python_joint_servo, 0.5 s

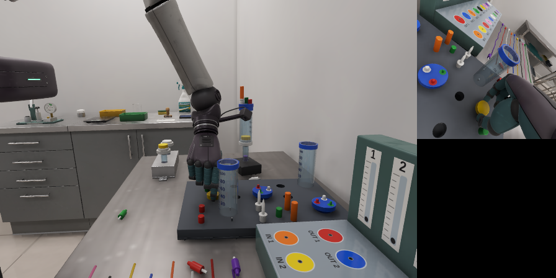R joints -33 72 4 80 133 -57 -29, 500 179 38, 0 -1 -100, 17 -99 1, 13, tips 15 27 124, 15 67 125, 7 43 68, -10 40 61, -21 39 55. Torso joints 882. Base. Camera 594 -337 290, -19 95 -23, 98 19 -3
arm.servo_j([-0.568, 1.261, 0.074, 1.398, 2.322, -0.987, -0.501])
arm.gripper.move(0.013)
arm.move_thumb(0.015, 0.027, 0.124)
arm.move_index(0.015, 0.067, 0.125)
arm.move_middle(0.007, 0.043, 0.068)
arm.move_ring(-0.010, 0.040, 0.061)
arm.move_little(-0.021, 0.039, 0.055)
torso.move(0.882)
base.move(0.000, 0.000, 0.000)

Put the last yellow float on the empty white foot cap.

arm.servo_j([-0.645, 1.011, 0.091, 1.621, 2.238, -0.963, -0.588])
arm.gripper.move(0.000)
arm.move_thumb(0.016, 0.040, 0.121)
arm.move_index(0.018, 0.053, 0.121)
arm.move_middle(0.007, 0.044, 0.064)
arm.move_ring(-0.010, 0.041, 0.057)
arm.move_little(-0.021, 0.041, 0.051)
